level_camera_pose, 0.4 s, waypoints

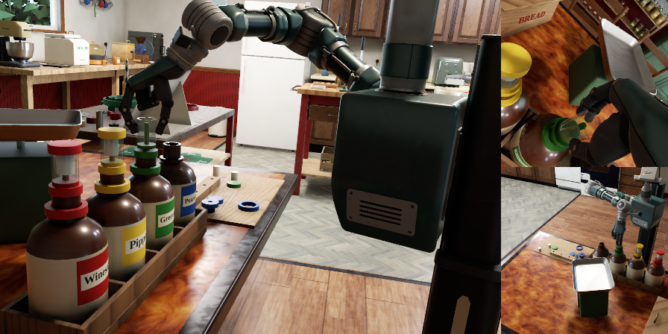R -185 164 868, 1 100 1, -100 1 9, 30, tips 15 24 124, 24 70 125, 7 69 125, -10 41 59, -22 41 53. Base. Camera 1202, 2 25 97, 100 -7 0
R454541467501600501400501509030t500500500i500500500m500500500r500500500l500500500 B500500500

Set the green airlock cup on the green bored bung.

R454542467501600501400501509034t500498500i500501500m500502500r501500501l501500500
